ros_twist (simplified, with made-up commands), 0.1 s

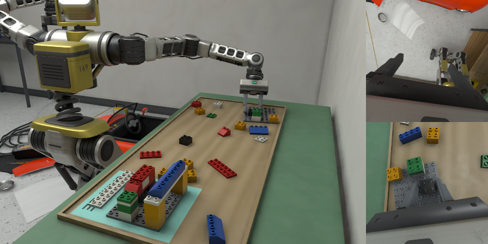R 238 -640 857, -57 -11 -81, -19 98 0, 44. L 288 364 1074, 0 0 -100, 0 -100 0, 110. Base. Camera -951 -834 1272, 86 36 -37, 38 -92 0

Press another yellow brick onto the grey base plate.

right_twist: {linear: {x: -0.007, y: 0.028, z: 0.126}, angular: {x: 0.05, y: -0.12, z: 0.39}}
right_gripper: {position: 0.044}
left_twist: {linear: {x: 0.000, y: 0.000, z: 0.000}, angular: {x: 0.00, y: 0.00, z: 0.00}}
left_gripper: {position: 0.110}
cmd_vel: {linear: {x: 0.000, y: 0.000}, angular: {z: 0.00}}
